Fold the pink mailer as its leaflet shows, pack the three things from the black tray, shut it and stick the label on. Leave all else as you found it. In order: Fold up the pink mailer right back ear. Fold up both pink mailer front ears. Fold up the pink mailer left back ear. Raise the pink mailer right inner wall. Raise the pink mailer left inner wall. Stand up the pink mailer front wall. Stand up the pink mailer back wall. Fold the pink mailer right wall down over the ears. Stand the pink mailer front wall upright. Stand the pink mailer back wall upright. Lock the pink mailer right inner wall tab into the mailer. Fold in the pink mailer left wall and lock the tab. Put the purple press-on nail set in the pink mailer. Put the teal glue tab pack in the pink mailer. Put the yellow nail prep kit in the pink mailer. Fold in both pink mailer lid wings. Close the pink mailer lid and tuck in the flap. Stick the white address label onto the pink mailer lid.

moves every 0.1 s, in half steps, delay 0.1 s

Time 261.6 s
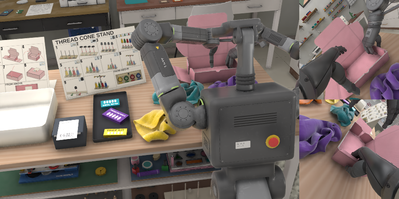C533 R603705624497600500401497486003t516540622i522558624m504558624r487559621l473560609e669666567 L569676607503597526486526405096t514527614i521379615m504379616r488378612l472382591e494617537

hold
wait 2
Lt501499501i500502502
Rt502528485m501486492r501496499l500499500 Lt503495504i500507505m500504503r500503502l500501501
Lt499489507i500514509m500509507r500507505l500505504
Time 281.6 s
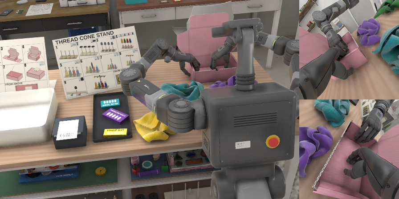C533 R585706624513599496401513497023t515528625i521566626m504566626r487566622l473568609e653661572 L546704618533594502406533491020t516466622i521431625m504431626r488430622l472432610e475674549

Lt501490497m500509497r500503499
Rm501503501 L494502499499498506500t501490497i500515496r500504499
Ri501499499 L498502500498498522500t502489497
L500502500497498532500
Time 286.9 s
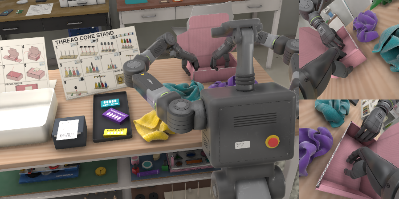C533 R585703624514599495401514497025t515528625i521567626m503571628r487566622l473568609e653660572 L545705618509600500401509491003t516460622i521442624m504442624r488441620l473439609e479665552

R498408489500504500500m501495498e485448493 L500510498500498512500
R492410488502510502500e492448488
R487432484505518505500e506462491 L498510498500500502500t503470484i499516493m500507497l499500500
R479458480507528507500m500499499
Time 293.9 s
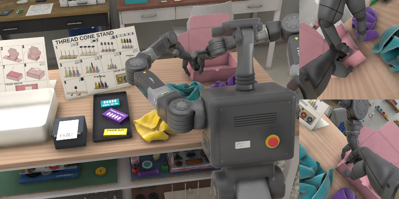C533 R551690602493598518463480591031t515524625i520570626m504570625r487570622l473572609e641629563 L545705618503600498401503490005t515461623i521441625m504441625r488440621l473438609e481663553

R506524503i501499499
R506526503i501499500
R504530503m499503501e493504503 Lt502489497r500502499
R504534501 L498508498
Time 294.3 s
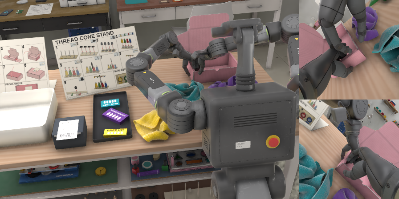C533 R552690603492598520464478591031t515524625i521570624m505570626r487570622l473572609e641630564 L545705618503600498401503490005t515461623i521441625m504441624r488440621l473438609e482663553

R504534501i500499501
hold
Ri500499502
hold
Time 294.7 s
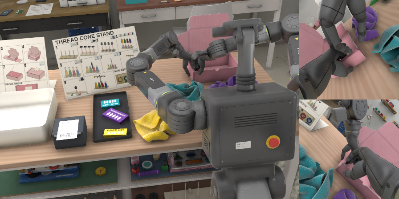C533 R551690603491597521464477590031t515524625i521570624m504570626r487570622l473572609e641629563 L545705618503600498401503490005t515461623i521441625m504441624r488441621l473438609e482663553

Rm499504500
Ri501500501
hold
R504528501
R502516500 Lt502488496i500508498m500505499r500501500
R502504500 L499506496t501494498i500504499m500502499
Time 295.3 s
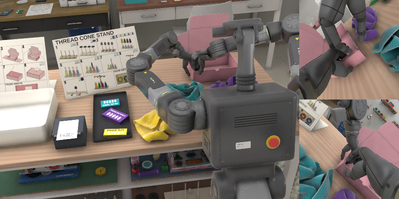C533 R552690603491597521464477590030t515524625i521569625m504570625r487570622l473572609e641629563 L545705618503600498401503490005t515461623i521441625m504441624r488441621l473438609e482663553

R502494500i500501501 L499504496t499500500i499500500m500499500r500500499
R502488500m498504501 L499502496t500501500i499499500r500499500l500499500
R502486500 Lt500502500i500498500m500498500r500498500l500498500
R500488498 Lt500502500i500498500m500498500r500497500l500497500
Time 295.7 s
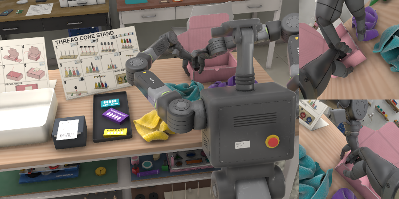C533 R552689603493598518463481591031t515524625i521570626m503570625r487570622l473572609e641629563 L545705618503600498401503490008t515462624i521440625m504440625r488440621l473437609e481663553

Ri500500499 Lt500503500i500497500m500497500r500497500l500496500
Rm500504500 Lr500498500l500499500
Lt500504500m500499500
R502502500 Lt500504500r500499500l500500501
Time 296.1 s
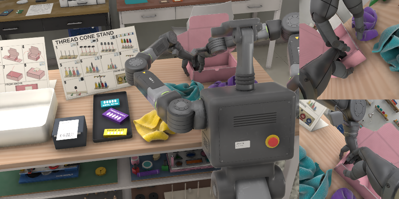C533 R552687603493598518464481591031t515524625i521570625m503570625r487570622l473572609e641628562 L545705618503600499401503490013t515465624i521437625m504437625r488437621l473434609e481663552

Rm501504501 Lt500504500l500499500
Lt500503500m500499500r500499501l500499500
R504498499 Lt500502501m500499501
R517478495506500503500
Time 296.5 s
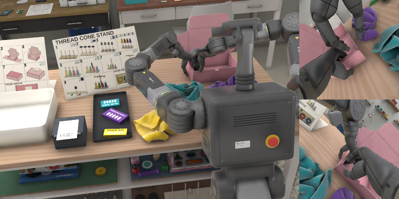C533 R552687603493598518464481591031t515524625i521570625m504570625r487570622l473572609e641628562 L545705618503600499401503490018t515469624i521436625m504437625r488436621l473434609e481663552

R536458490509500506500t500497500i500502500m500506501r500503500l500502500e544480479 L502502498502500498500t500502500i500498500m500498500r500498500l500498500
R554456495507498509500i500503500m500504500l500503500e569484475 L498494500502500488500t500502500
R562466503500494512500m500500499 L494482501503500480500
R563480513496494511500t500496500i500504500m500500499r500504500l500504500 L493462503503500484500
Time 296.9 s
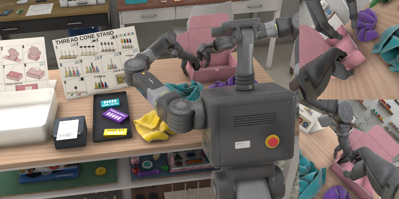C533 R559680602489597522464476590037t515522625i521572625m504576626r487572622l473575609e649625559 L545704618508600499401508490022t515472624i521435625m504434625r488434622l473432609e480664552

R560490514492494511500t500497500i500502500r500503500 L498440502501500492500
R556494516492494511500t500494500i500505500m500504500r500506500l500505500 L500424500
R556492516492492511500t500498500i500502500m500501500r500502500l500502500 L497424495e512458502
R554492515492492511500t500494500i500506500m500505500r500506500l500504500e562524480 L487454494500496500500
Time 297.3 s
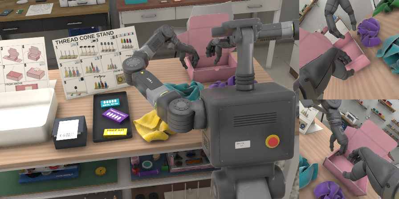C533 R570677605480597517462477590044t515517625i521576625m504577625r487577622l473579609e665629556 L544692619514599501401514490022t515472624i521435625m504434625r487434622l473432609e479662551

R554492515490494510500t500498500i500502500m500501500r500501500l500502500e556522479 L479488494500494500500
R554494515492494511500t500493500i500506500m500507500r500506500l500504500e552524478 L481514495
R554494515492494511500t500498500i500501500m500502500r500501499l500502500 L490522496
R554494517492494511500t500494500i500506500m500507500r500507499l500507500 L498522498
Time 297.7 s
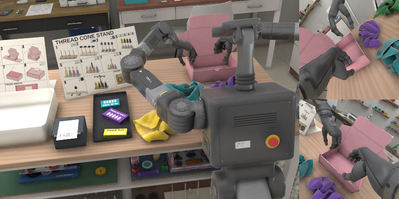C533 R581675608473596510459479589054t515512625i521581626m504581625r487582622l473583609e677634552 L541689618514599501402514488023t515472624i521435625m504434625r487434622l473432609e477658549

R554492517492494511500t500498500i500502500m500502500r500502500l500502500 L500522500
R554494515490494510500t500493500i500507500m500507500r500507500l500507499 L500528500500498502500m500500501
R554494517490494510500t500498500i500502500m500502500r500502500l500502500 L498534500i500499501
R554494517492494511500t500493500i500507500m500507500r500507500l500504499 L496534499
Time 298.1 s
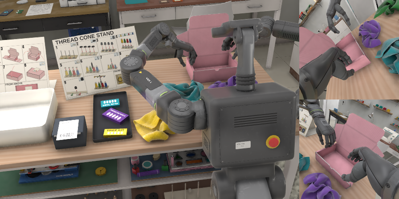C533 R591673611465594503457481588064t515507625i521586626m504587625r487587622l472589609e686641549 L541690618515599502402515487021t515472624i521436624m504435624r487434622l473432609e477660549

R554494519492492511500t500497500i499503500m500503500r500503500l501500500e525524486 L496532499i500498501m499498501
R552492519492492511500t500492500i499508500m500507500r500507500l500505498 L496524499i500497502m499498502
R552492519492494511500t500496500i500503500m500503500r500503500l500503499 L496518499
R552492517492494511500t500493500i500507500m500507500r500507500l500505498 L496516499i500496502
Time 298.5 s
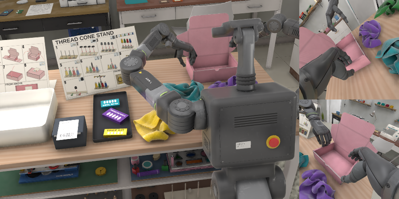C533 R602672615458591496454483587077t515501625i521593626m504593625r487593622l473592608e691647545 L541690618516599502402516487022t515472624i521436625m504435625r487434622l473432609e476660549

R554492515492494509500t500496500i500504500m500504500r501504500
R554490515492494511500t500494500i500506500m500506500r501507500l500505498
R554492515492494511500r500504500
R552492515490494510500t501495499i500505499m500506500r500506500l500505498 Lm500499501
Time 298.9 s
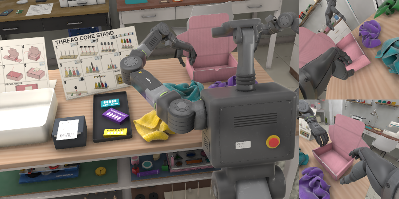C533 R612670618452587489452484586090t514494625i521600626m504599625r488600622l473598606e695652543 L541690618515599501402515487022t515472624i521435626m504434625r487434622l473432609e476660549

R552492517490494509500l499504498e499506504 Li500496500
R550492517492492509500t500495499i500505499m500506500r500505500l499505497e497502504
R548494514492494509500
R531496507495496507500 Li501500500m500498502
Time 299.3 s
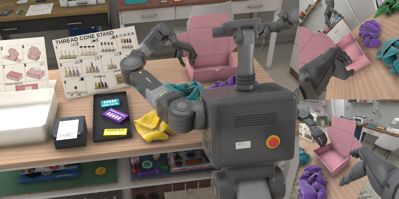C533 R623668621447583482449486585096t515489623i521605624m504605625r488606622l472601604e696655543 L541690618515599502402515487024t515472624i521432626m504435624r487434622l473432609e476660549

R512500502 Li500502499
hold
Li500502500m500497503
Lm500497503
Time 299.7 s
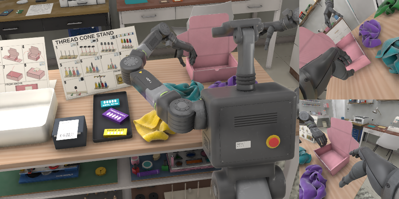C533 R626667622445581480448486584096t515488623i521604625m504607625r487607622l472601604e696656544 L541690618515599502402515487023t515472624i521434625m504435624r487434622l473432609e476660549

hold
Lm500496503
R496502499
R494502499
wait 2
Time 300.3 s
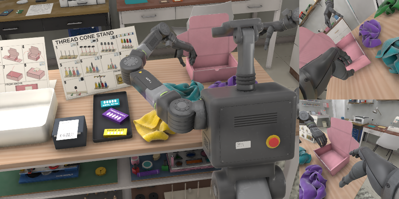C533 R625667622445581480448486584096t515488623i521604625m504607625r487607622l472601604e696656544 L541690618515599502402515487022t515472624i521434626m504435625r487434622l473432609e476660549

Lm500495503
hold
Lm499495503 E508505
E532519
E564536
E589550
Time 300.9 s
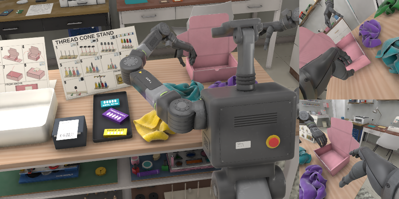C533 R625667622445581480448486584096t515488623i521604625m504607625r487607622l472601604e696656544 L541690618515599502402515487022t515472624i521434626m504435625r487434622l473432609e476660549

Lm500495503 E595553
E578544
Lm500494503
hold
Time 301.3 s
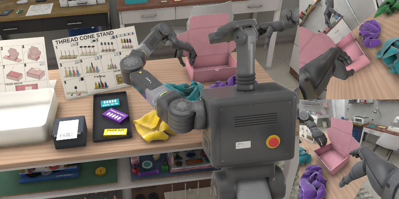C533 R625667622445581480448486584096t515488623i521604625m504607625r487607622l472601604e696656544 L541690618515599502402515487023t515472624i521434626m504435625r487434622l473432609e476660549

hold
hold
hold
hold
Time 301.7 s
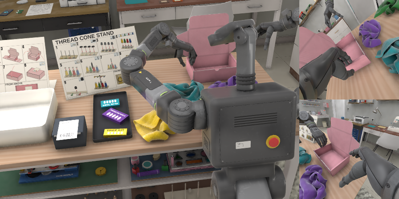C533 R625667622445581480448486584096t515488623i521604625m504607625r487607622l472602604e696656544 L541690618515599502402515487023t515472624i521434626m504434625r487434622l473432609e476660549

hold
L497486498m499495504
L492458494498496503500t500502500i500498500m499493503r500498500l500498500
L471438472498490503500m499496501
L444440444499484504500m500502498e443462446
L419462424499480504500t500503500i500497500m501501497r500497500l500497500e419474424
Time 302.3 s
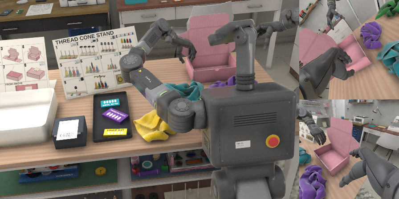C533 R625668622445581480448486584096t515488623i521604625m504607625r487607622l472602604e696656544 L539683617513599501402513484028t515473624i521433626m503428628r487432622l473430609e475656548

L410484417499478504500m501502498r500498500l500498500e415488413
L405500416499478504500t500505500i500495500m501497499r500496500l500495500e416506404
L408502419499478504500t500502500i500498500m500499500r500498500l499498500e428508405
L410502417499478504500t500505500i500495500m500495500r500495500l499495500e436512401
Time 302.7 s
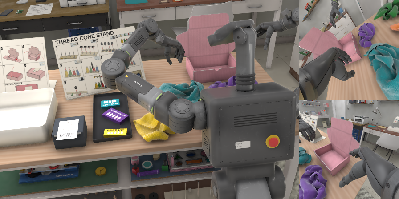C533 R625667622445581480448486584096t515488623i521604625m504607625r487607622l472602604e696656544 L522678601510600503405510470032t515476624i521430626m504430626r487429622l473427609e458654530

L408502416498478503500t500502500i499498500m500498500r500498500l500498500e444514400
L408500416498480503500t501506500i499495500m500494500r500494500l500495500e453516401
L410500417498480506500t501502500i500499500m500499500r500498500l500499500
L410502417498478506500t500506500i500494500m500494500r500494500l500495500
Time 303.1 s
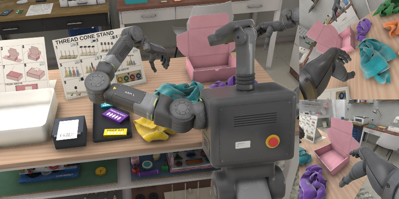C533 R625667622445581480448486584096t515488623i521604625m504607625r487607622l472602603e696656544 L504678585507600504411508456040t515480624i521426626m504425626r487425622l473423609e446657509

L408502416498478506500t500502500i500498500m500499500r500499500l500498500
L410500417499478504500t500506500i500494500m500494500r500494500l501496500
Rl500502499 L410500417499480504500t500502500i500499500m500499500r500499500l500498500
L410500417498478503500t500507500i500494500m500494500r500494500l500496500
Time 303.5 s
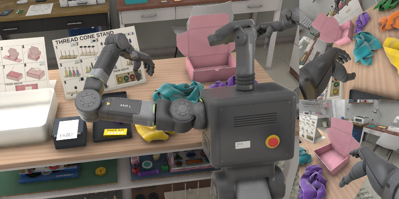C533 R625667622445581480448486584096t515488623i521604625m504607625r487607622l472602603e696656544 L486678569503600504418504443049t515485624i521421626m504421626r487421622l473419609e441664489

L410502417496478505500t500502500i500498500m500499500r500499500
L410500417498478506500t500507500i500493500m500493500r500493500l500493500
L410504417498480506500t500502500i500498500m500498500r500498500l500497500
L413516422498480506500t500506500i500494500m500493500r500493500l500495499e511538437
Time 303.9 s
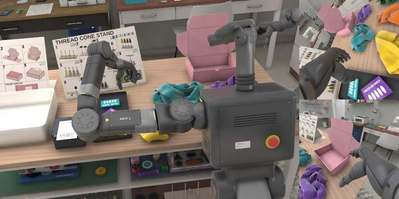C533 R625667622445581480448486584096t515488623i521604625m504607625r487607622l472604602e696656544 L467677553499600503427502431058t515490624i521416626m504417626r487416622l473414609e441671472

Re496502502 L420534427499480504500e516544440
L450554454499484504500l500496499
L479564478499490502500
L498550493
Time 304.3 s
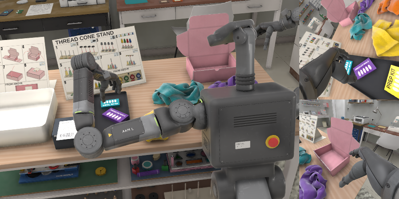C533 R625667622445581480448486584096t515488623i521604625m504607625r487607622l472604602e696656544 L452683539496600503437500422070t515495624i521411626m504410626r487410622l473408608e444680459

hold
L502502501
hold
hold
